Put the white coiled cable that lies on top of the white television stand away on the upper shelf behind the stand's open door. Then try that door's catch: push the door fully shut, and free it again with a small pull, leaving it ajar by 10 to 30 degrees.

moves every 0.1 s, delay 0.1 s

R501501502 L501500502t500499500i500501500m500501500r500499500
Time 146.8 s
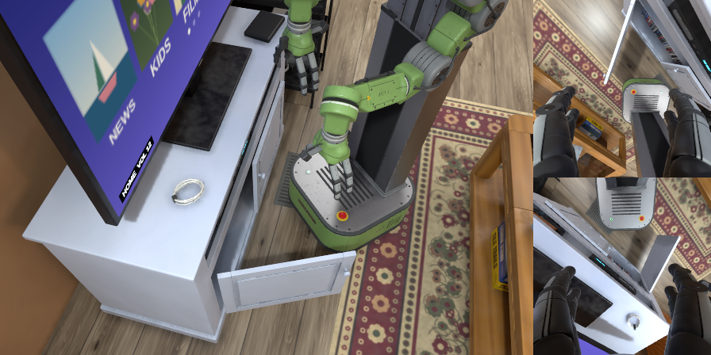C556 R520713483500600500550500414126t518426647i518574647m482574647r482426647e553675550 L538733412500600500450500586126t518574647i518426647m482426647r482574647e600686460

R500496499498499502500 L495501502500501503500t500495500i500505500m500505500r500495500
R498487495495497504500e496503492 L486501503499503506500i500505500m500505500e494501495
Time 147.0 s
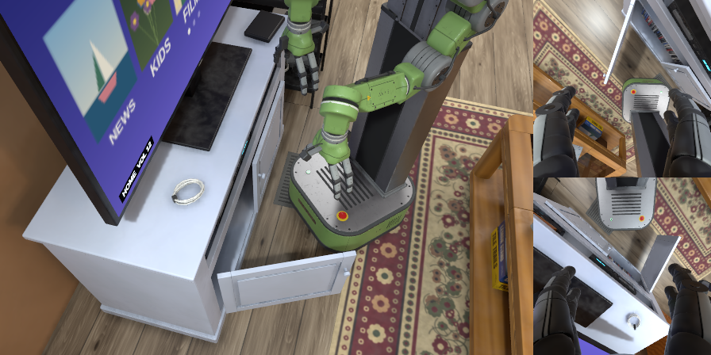C556 R520713483500600500550500414126t518426647i518574647m482574647r482426647e553675550 L538733412500600500450500587126t518573647i518427647m482427647r482573647e600686460

R495478490492496507500 L476501504498505510500t500495500i500505500m500505500r500495500
R493470486490495510500 L468502505498507514500t500497500i500504500m500504500r500496500
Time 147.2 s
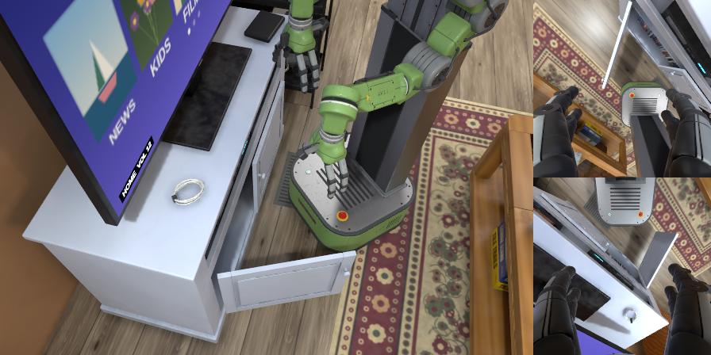C556 R519709481496600495553498415126t518426647i518574647m482574647r482426647e553676550 L534734413494600500452498588122t518569647i518431647m482431647r482569647e600686460

R492466484488493511500 L464502505498508517500t500497500i500504500m500504500r500496500
R493465483488493511500 L462501505497508517500t500497500
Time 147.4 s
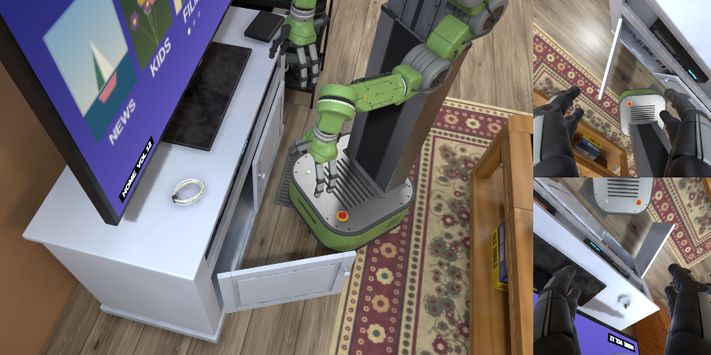C556 R517702477489599487556496418126t518426647i518574647m482574647r482426647e552676549 L526734413484599499458494590117t518567647i518434647m482434647r482566647e599688460

R492466483488493511500 L462501505497508517500t500498501i500505501m500505501r500495501
R492466483488493511500 L462502504497508517500t500490502i500517502m500517502r500483502
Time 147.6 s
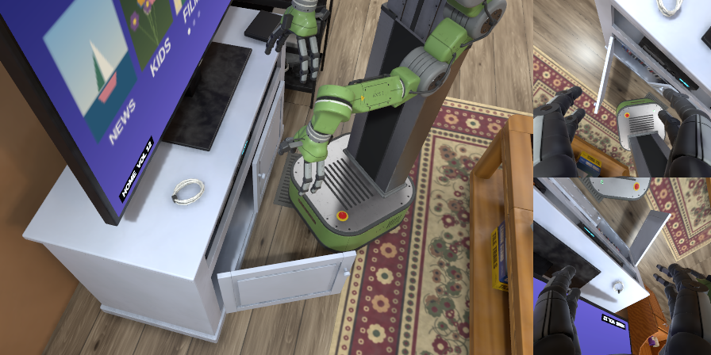C556 R515694472482596478561493421126t518426647i518574647m482574647r482426647e552677548 L518734414472596498464491593114t518565647i518436647m482436647r482565647e599690459

R492466483488493511500 L463502505498508518500t500499500i500503500m500503500r500497500
R492466483487494512500 L463502505498508518500t500493501i500510501m500510501r500490501
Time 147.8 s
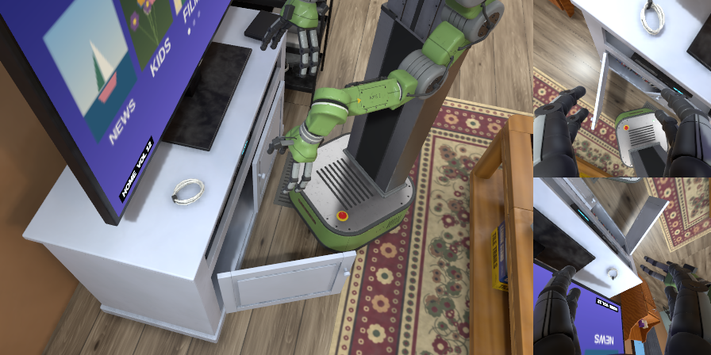C556 R512686468476592468566492425126t518426647i518574647m482574647r482426647e551677546 L509734415461592499471489595100t518560648i518444648m482444648r482556648e598692459

R492466484487494512500 L462502504497508518500t500505498i500490498m500490498r500510498
R493466484488493511500 L462502504497508517500
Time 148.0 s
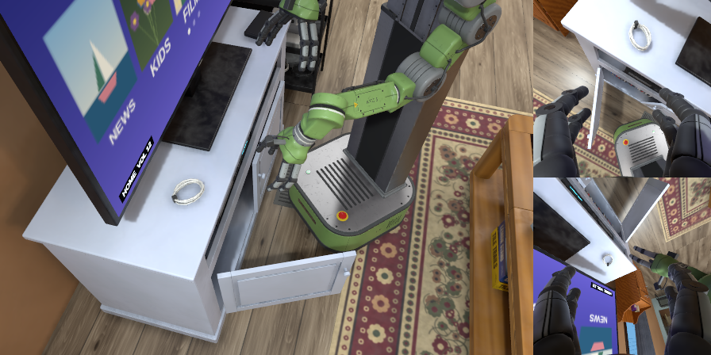C556 R510678464469586459570491429126t518426647i518574647m482574647r482426647e550678544 L501735416450586500478487597098t518559648i518445648m482445648r482555648e598693459

R492466483488493511500 L462502505498508517500
R492466483487493511500 L462502505498508518500
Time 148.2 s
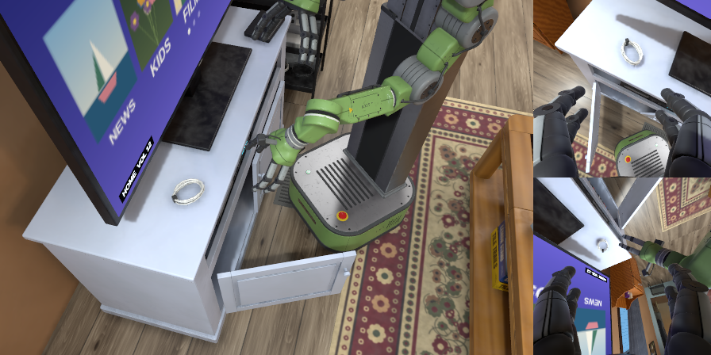C556 R509673460466581452573491433126t518426647i518574647m482574647r482426647e549679541 L494735416442581502484487598107t518563647i518439647m482439647r482561647e596695458

R492466483487493512500 L462502504498508518500r500501500
R492466484488493512500 L463502504497508517500
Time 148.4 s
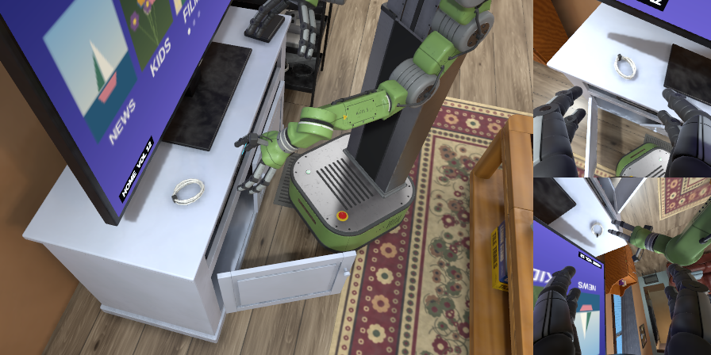C556 R507665456463573443578491438126t518426647i518574647m482574647r482426647e548680538 L485735417433574505491486599112t518564646i518436647m482436647r482564647e594697457

R491466484488494511500 L462503505497508517500
R491466483487494511500e487505475 L462503505498508517500e485502491
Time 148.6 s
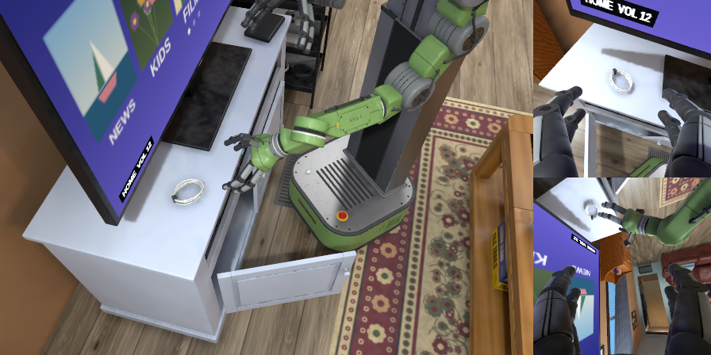C556 R504655451459562433582493443126t518426647i518574647m482574647r482426647e547681534 L475735418423563508501488599113t518565646i518436646m482436646r482564647e591698455

R492467483487493511500 L462503504498508518500
R492467484487493511500 L462502504498508517500
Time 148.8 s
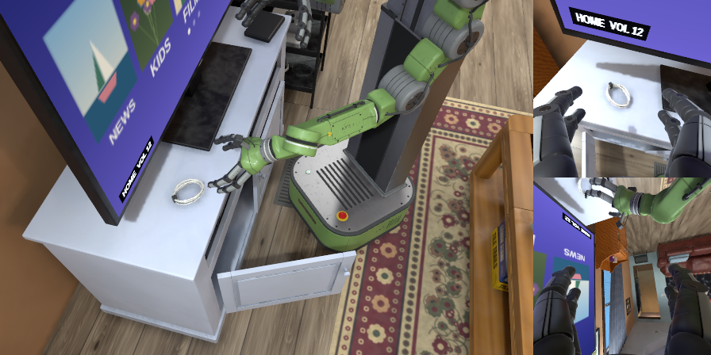C556 R502648446458553426585495448126t518426647i518574647m482574647r482426647e545682530 L466736419416553512508490599113t518565646i518436646m482436646r482564647e587698453

R493470486489494510500 L461502504498508517500
R494477489491495508500 L462502504498508517500
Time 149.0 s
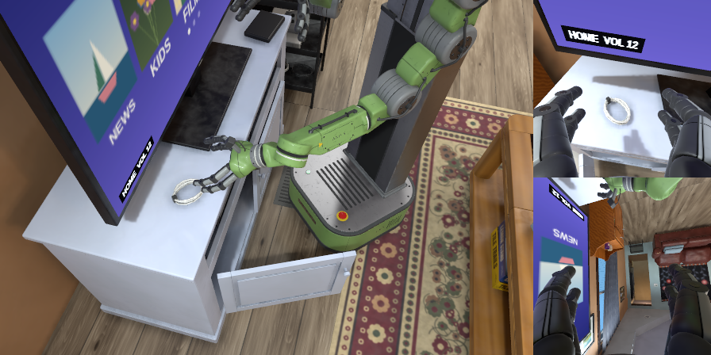C556 R500640442458543420588498453126t518426647i518574647m482574647r482426647e542683526 L458736420411543517515493599113t518565646i518436646m482436646r482564647e582699450

R497486494494497505500 L467502503498507515500
L474501503498505512500
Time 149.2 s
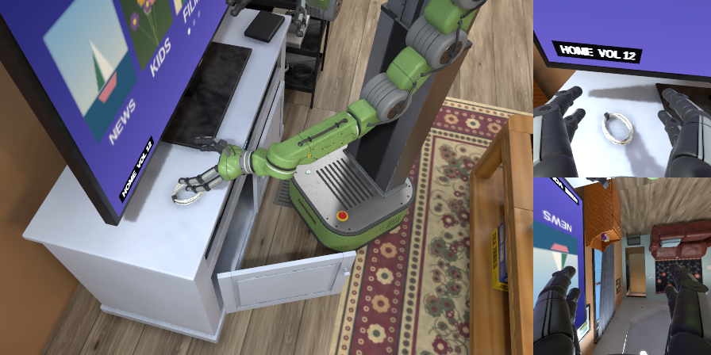C556 R499635440459536416590500456126t518426647i518574647m482574647r482426647e540683523 L449736420408533522522496597113t518565646i518436646m482436646r482564647e576699446

R501499502499500501500 L484500503499503508500
L494499502
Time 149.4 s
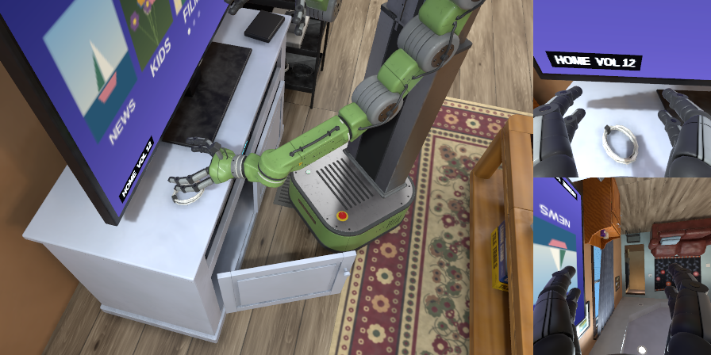C556 R498635439459535416590500456126t518426647i518574647m482574647r482426647e540683523 L444737421407526525525499597113t518565646i518436646m482436646r482564647e570698443

hold
hold
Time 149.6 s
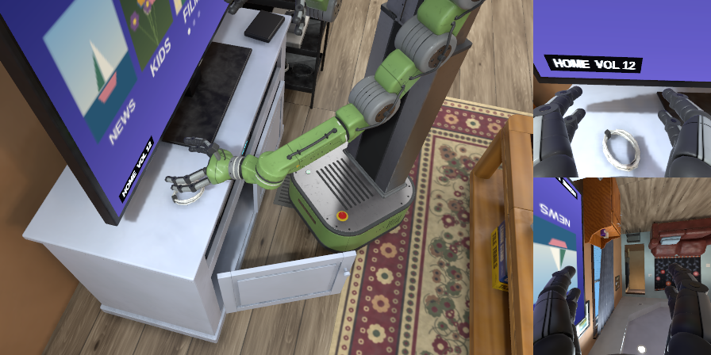C556 R498634439458534416590500456126t518426647i518574647m482574647r482426647e540683523 L443736421406524525526499597113t518565646i518436646m482436646r482564647e568697442

hold
hold
R501501502 L501500502
